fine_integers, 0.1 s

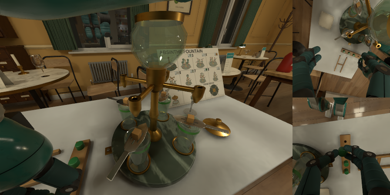R 243 148 96, 1 1 -100, -28 96 0, 11, tips 0 -14 144, 12 14 146, -12 14 146. L 479 122 323, 0 0 -100, -81 -59 0, 104, tips 0 61 146, 12 -60 147, -12 -60 147. Base. Head 1 30. Camera 198 2 300, 87 1 -50, 2 -100 0
24279,14836,9596,-4368,31042,87,1092,0,-1384,14439,1151,1415,14589,-1152,1420,14598,47894,12236,32255,28004,-14176,41,10413,0,6121,14559,1151,-6005,14687,-1152,-5999,14661,0,0,0,174,5231

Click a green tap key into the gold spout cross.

26135,12402,13880,-2201,31260,128,0,0,38,13807,1151,220,14071,-1151,172,14099,47904,12203,32252,28006,-14177,37,10453,0,6124,14561,1152,-6042,14680,-1151,-6062,14644,8,-15,-3,202,5231
